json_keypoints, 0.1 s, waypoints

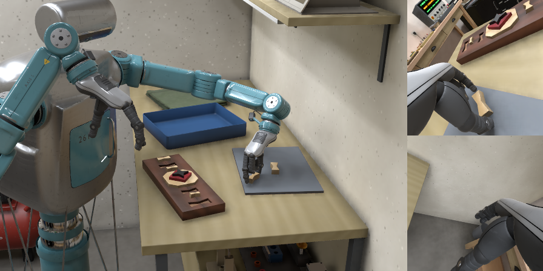R 462 -329 1154, 0 0 -100, 100 0 0, 96, tips 15 -12 123, 21 106 124, 4 106 125. L 589 209 848, 0 -2 -100, 15 99 -2, 40, tips 15 -9 124, 15 -84 126, 6 -44 74. Base. Camera 1051 -1198 1588, -38 84 -38, 91 41 1
{"right": {"points": [461.9, -329.2, 1274.1, 403.9, -329.3, 1154.1, 519.9, -329.2, 1154.1], "thumb": [15.0, -12.0, 123.1], "index": [21.2, 105.6, 124.3], "middle": [4.0, 106.3, 125.3]}, "left": {"points": [589.2, 211.8, 968.0, 593.2, 239.0, 847.4, 584.2, 179.6, 848.7], "thumb": [15.5, -8.9, 124.3], "index": [15.2, -84.4, 125.6], "middle": [6.4, -43.6, 73.8]}, "base": [0.0, 0.0, 0.000]}

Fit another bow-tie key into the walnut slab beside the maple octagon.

{"right": {"points": [462.0, -329.1, 1274.6, 404.0, -329.2, 1154.6, 520.0, -329.1, 1154.6]}, "left": {"points": [589.3, 211.8, 968.3, 592.0, 230.5, 847.9, 585.5, 188.2, 848.8], "thumb": [15.5, -21.8, 124.3], "index": [15.2, -72.7, 125.7], "middle": [6.4, -43.2, 73.5]}, "base": [0.2, 0.2, 0.000]}
